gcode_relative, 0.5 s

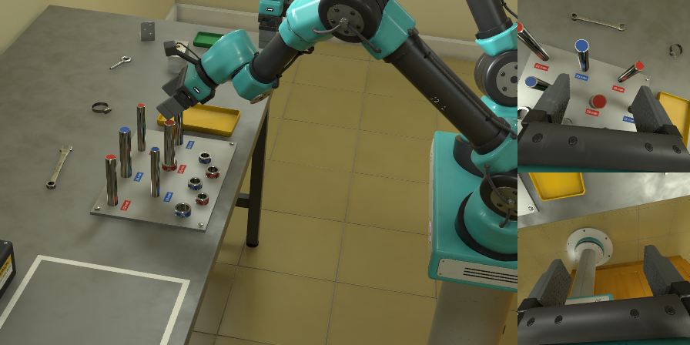R 582 -275 213, 0 0 -100, 0 -100 0, 94. L 752 40 177, 74 10 -67, 13 -99 0, 80. Camera 337 1630 1122, 11 -82 -57, -98 -17 6

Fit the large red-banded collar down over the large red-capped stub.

T2 G91 G1 X-0.2 Y-0.8 Z2.5
